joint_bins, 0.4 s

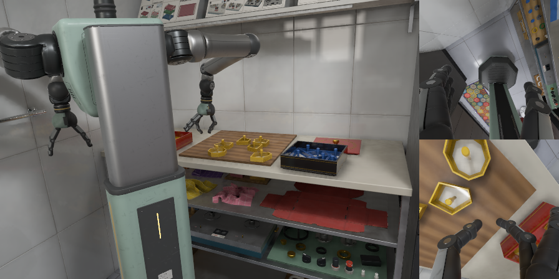R joints 76 92 -95 107 -66 -2 33, 377 -513 109, 7 8 -99, 32 94 10, 25, tips 0 -22 145, 23 102 129, 0 21 147, -23 102 129. L joints 113 28 -127 132 -57 -1 -85, 371 135 166, 0 0 -100, -4 -100 0, 126, tips 0 76 145, 23 -74 147, 0 -74 147, -23 -74 147. Torso joints 786. Base. Camera -961 277 495, 82 -50 -27, -53 -84 -7

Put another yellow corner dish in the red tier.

116 147 124 105 136 149 69 50 128 128 128 128 128 128 128 128 128 128 128 128 128 128 128 128 128 128 127 255 128 128 128 128 128 128 128 128 128 128 128 128 128 128 128 128
